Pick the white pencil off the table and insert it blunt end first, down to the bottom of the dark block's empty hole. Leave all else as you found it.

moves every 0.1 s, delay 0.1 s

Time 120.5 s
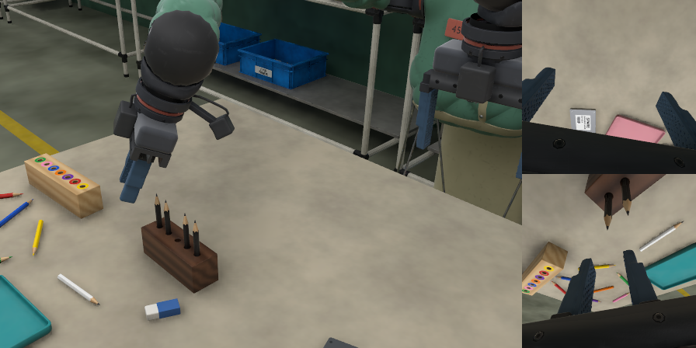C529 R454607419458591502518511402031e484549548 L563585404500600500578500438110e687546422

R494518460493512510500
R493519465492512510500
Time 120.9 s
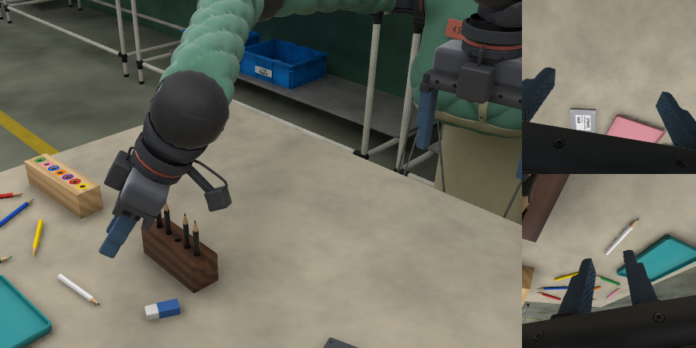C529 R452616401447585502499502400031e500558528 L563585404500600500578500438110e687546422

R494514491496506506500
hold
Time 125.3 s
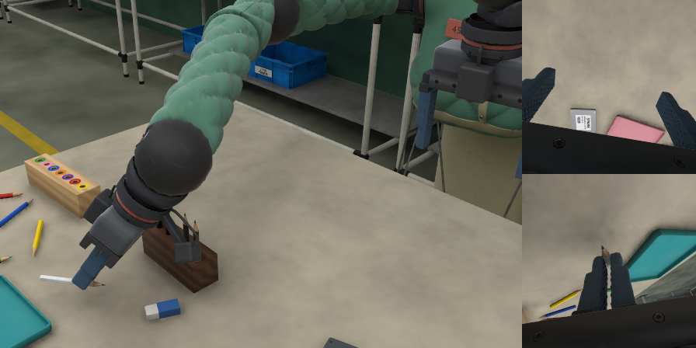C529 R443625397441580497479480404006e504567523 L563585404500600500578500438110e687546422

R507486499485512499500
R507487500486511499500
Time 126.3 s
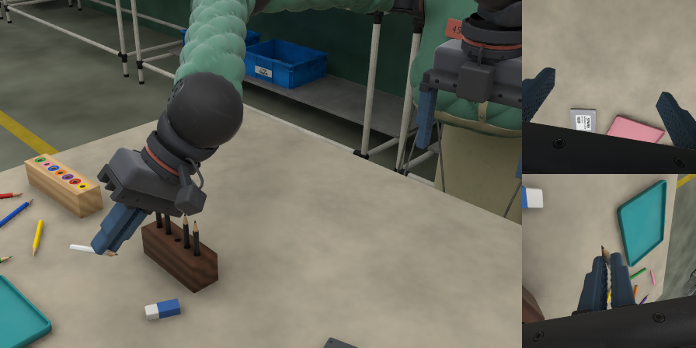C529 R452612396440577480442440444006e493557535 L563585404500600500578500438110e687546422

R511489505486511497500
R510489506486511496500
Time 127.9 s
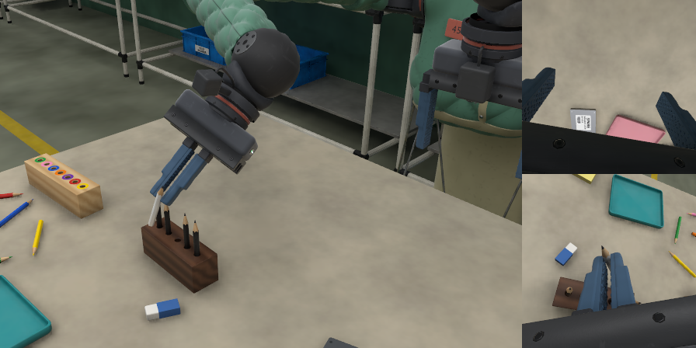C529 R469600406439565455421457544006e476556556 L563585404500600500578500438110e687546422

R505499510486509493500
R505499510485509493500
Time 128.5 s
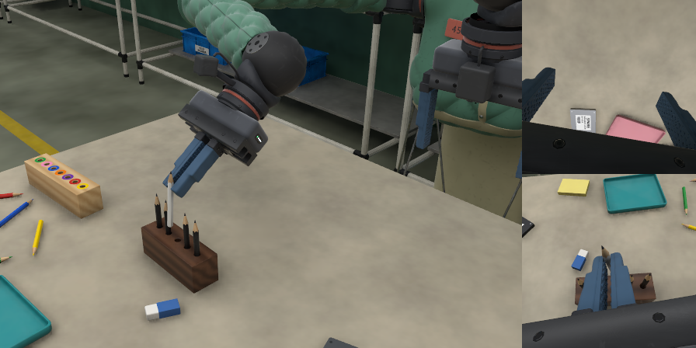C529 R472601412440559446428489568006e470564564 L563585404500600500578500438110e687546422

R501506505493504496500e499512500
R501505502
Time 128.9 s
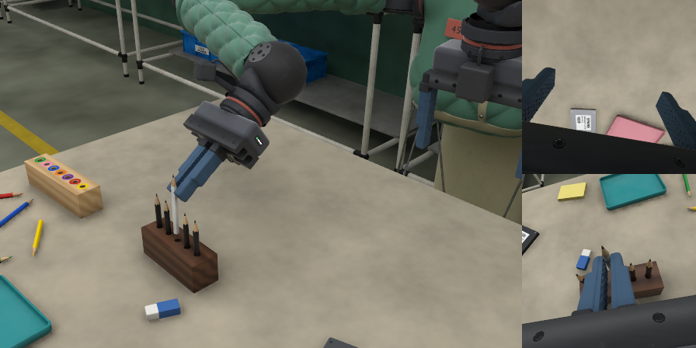C529 R473604413440557444432501573006e468568566 L563585404500600500578500438110e687546422

hold
hold
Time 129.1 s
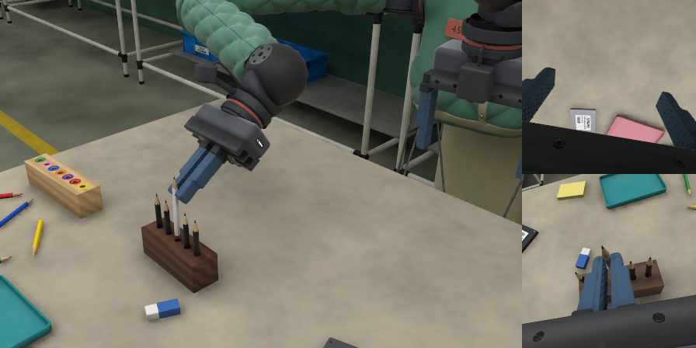C529 R473604414440557444432501573006e468568566 L563585404500600500578500438110e687546422

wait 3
R501498502
R501497502
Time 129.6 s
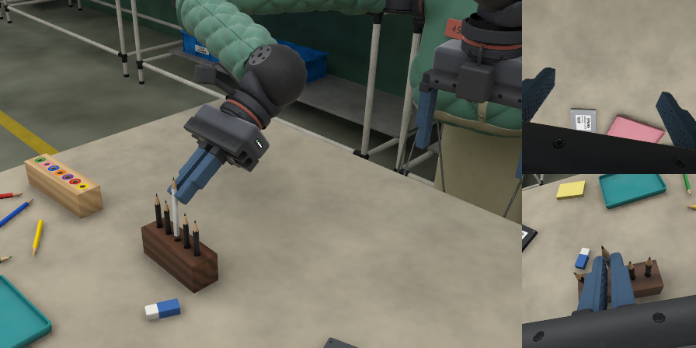C529 R473605414440557444432501573006e468568566 L563585404500600500578500438110e687546422

R500497502
hold
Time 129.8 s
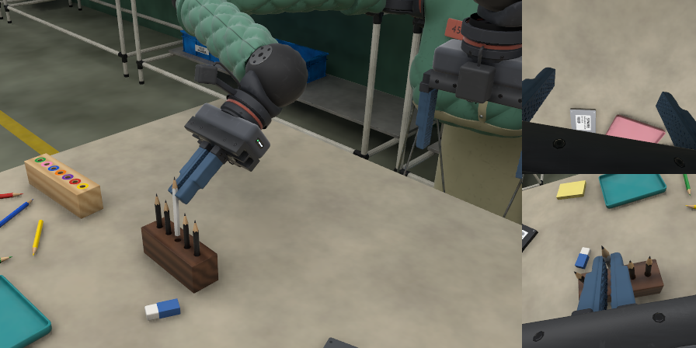C529 R473604414440557444432501573006e468568566 L563585404500600500578500438110e687546422

hold
R499500501501500499500
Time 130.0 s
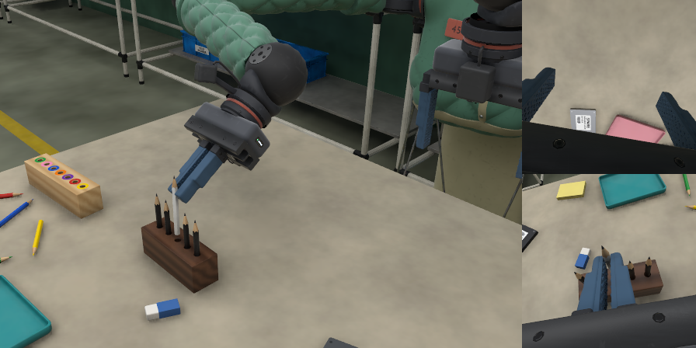C529 R473604414440557444432501573006e468568566 L563585404500600500578500438110e687546422

R499501500502500498500
R500502500
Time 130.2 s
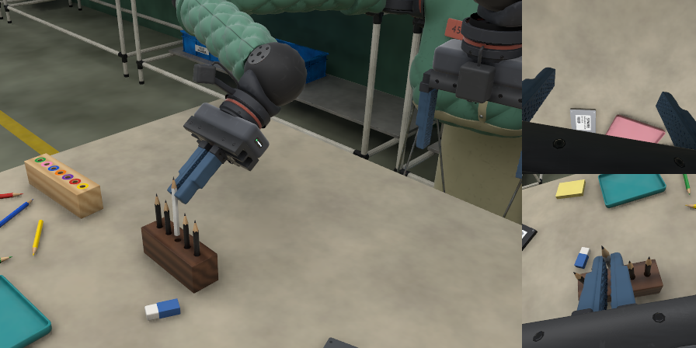C529 R472605414440558445432501573006e468568566 L563585404500600500578500438110e687546422

R500503501
R500503502
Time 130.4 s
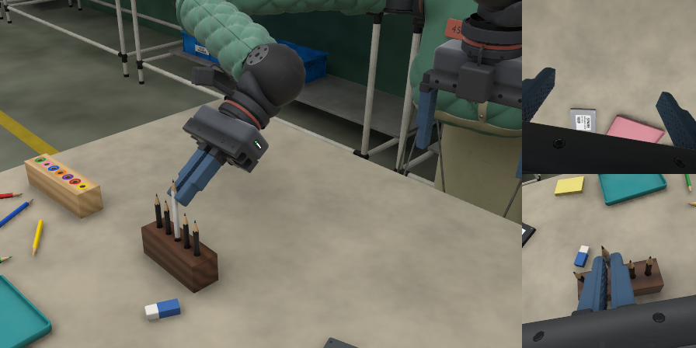C529 R473606413441559445432500573006e469568566 L563585404500600500578500438110e687546422

R500503502
R500505501
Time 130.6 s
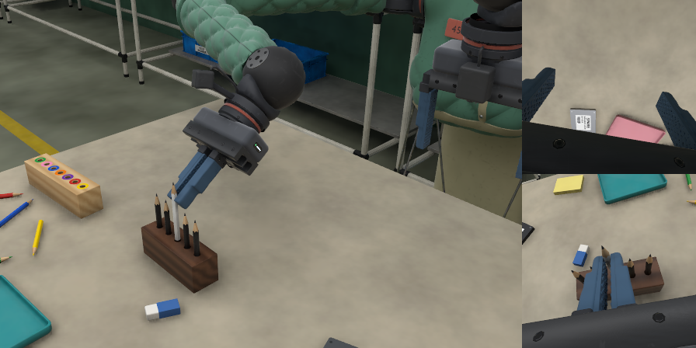C529 R472606414441559445432501573006e469569566 L563585404500600500578500438110e687546422

R500507501
R500509501
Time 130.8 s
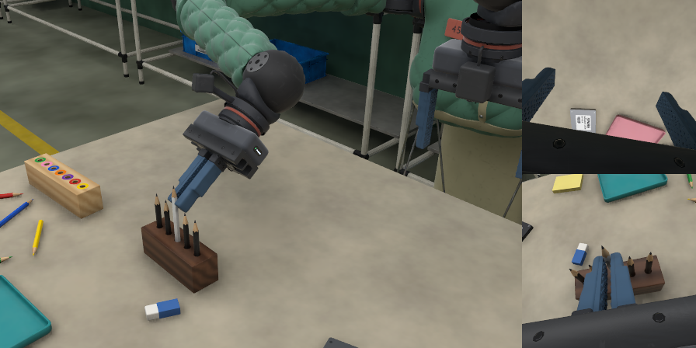C529 R472608414441559445432501573006e469569566 L563585404500600500578500438110e687546422

R500510502
R500510502
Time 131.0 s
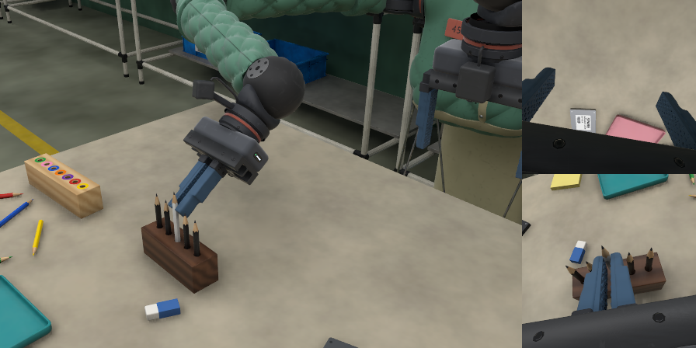C529 R472611413441559445432500573006e469571565 L563585404500600500578500438110e687546422

R500509501
R500508501
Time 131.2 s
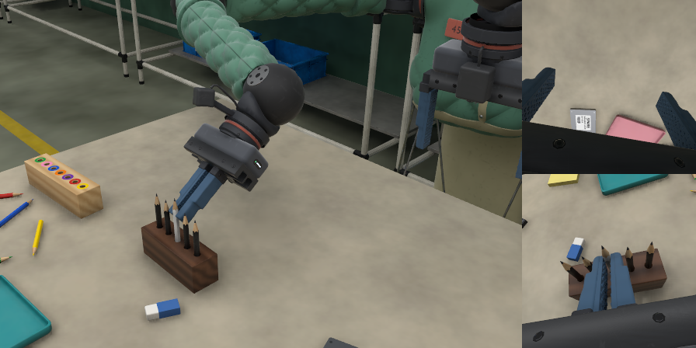C529 R472613414441559445432500573006e468572566 L563585404500600500578500438110e687546422

R500506501
hold
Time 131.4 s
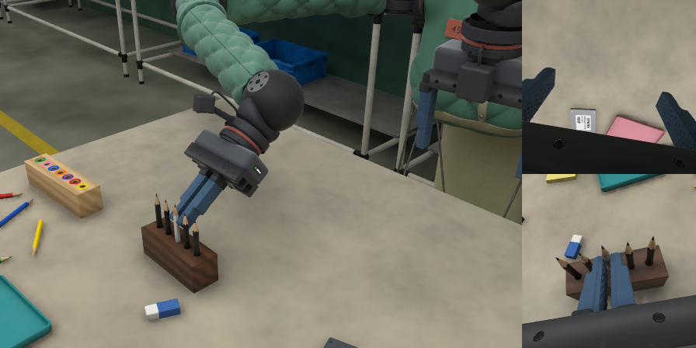C529 R472615414441559445432500573006e468573565 L563585404500600500578500438110e687546422

hold
hold
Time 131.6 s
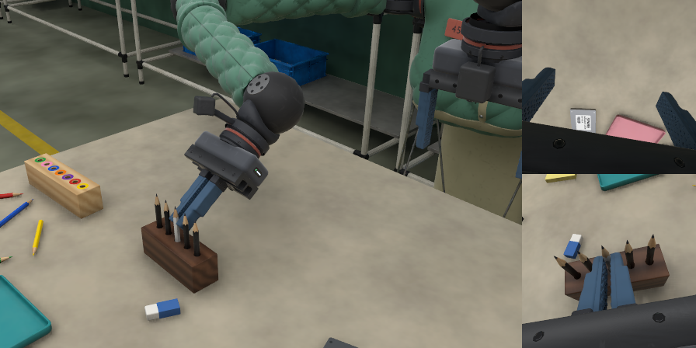C529 R472615414441559445432500573006e468574565 L563585404500600500578500438110e687546422

hold
hold
hold
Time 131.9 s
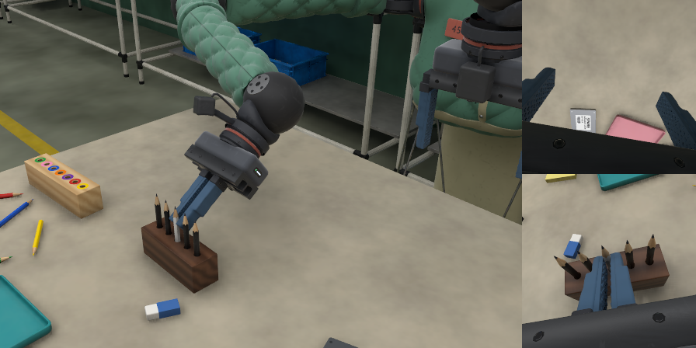C529 R472615414441559445432500573006e468574565 L563585404500600500578500438110e687546422

R500499502500500500510
R500499502500500500504
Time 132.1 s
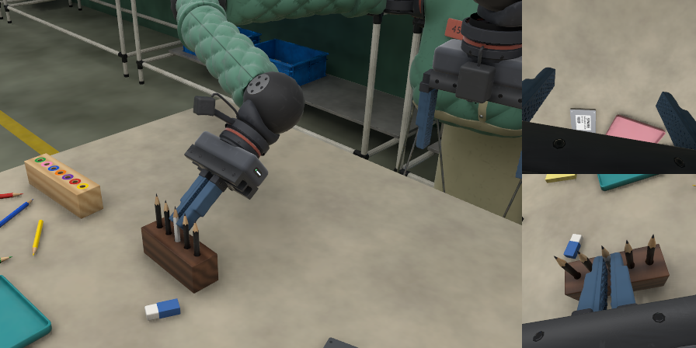C529 R472615414441559445432500573006e468574565 L563585404500600500578500438110e687546422

hold
R500498501
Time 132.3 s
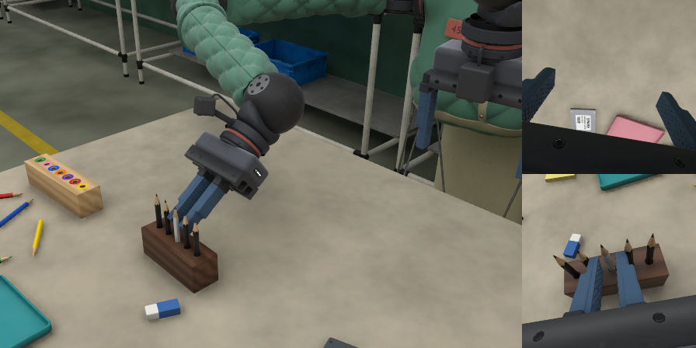C529 R472616414441559445432500573016e468574565 L563585404500600500578500438110e687546422

hold
hold
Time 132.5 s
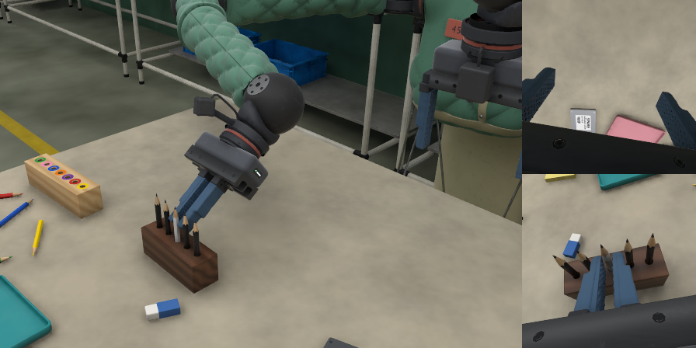C529 R472616414441559445432500573010e468574565 L563585404500600500578500438110e687546422

hold
R504497505
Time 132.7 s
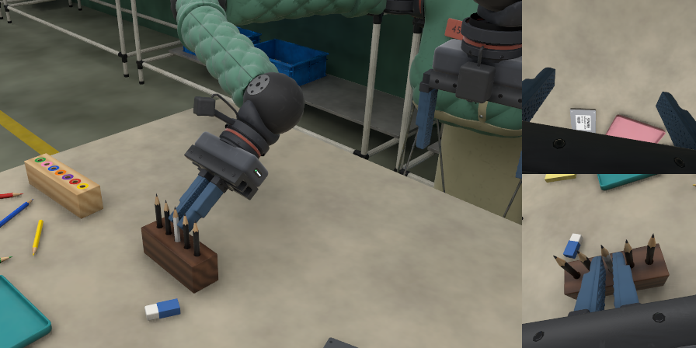C529 R472616414441559445432500573010e468574565 L563585404500600500578500438110e687546422

R508495509e501498498
R513492513
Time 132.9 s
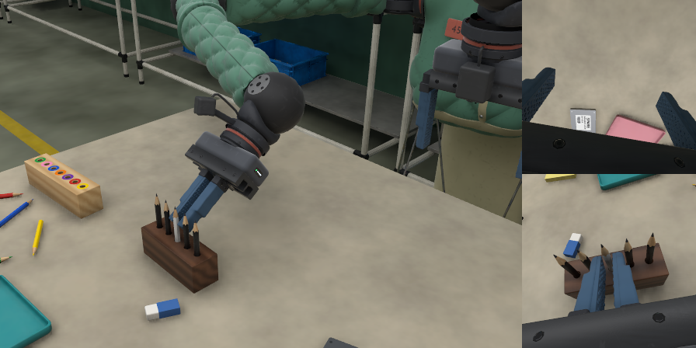C529 R473615414441559445432500573010e468574566 L563585404500600500578500438110e687546422

R516487517
R520482520
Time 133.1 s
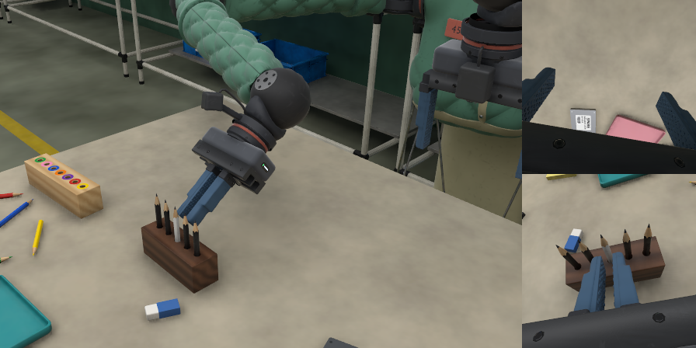C529 R476614417441559445432500573010e468572567 L563585404500600500578500438110e687546422

R521477521
R521473519
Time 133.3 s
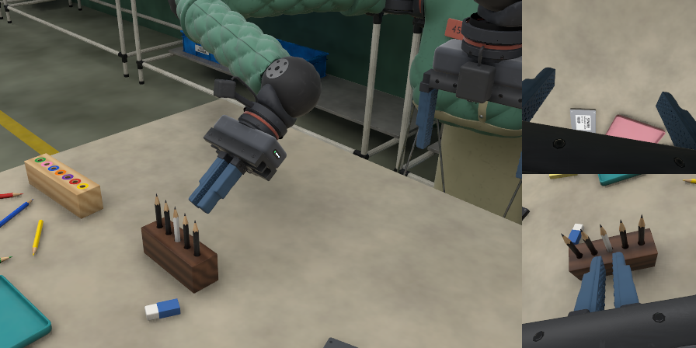C529 R480611421441559445432500573010e467570569 L563585404500600500578500438110e687546422

R518471518e500488502
R513472513e501489500
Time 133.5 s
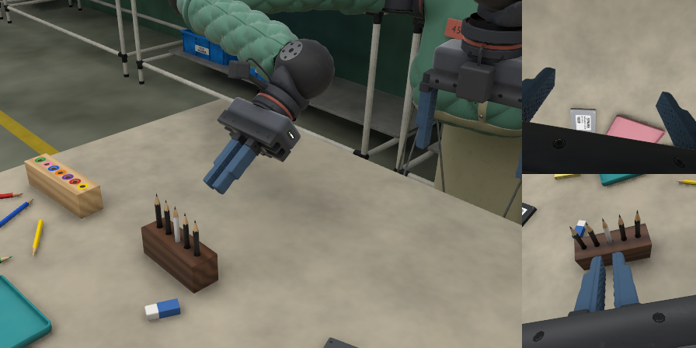C529 R485605425441559445432500573010e466568571 L563585404500600500578500438110e687546422

R508476509e501491500
R504486505
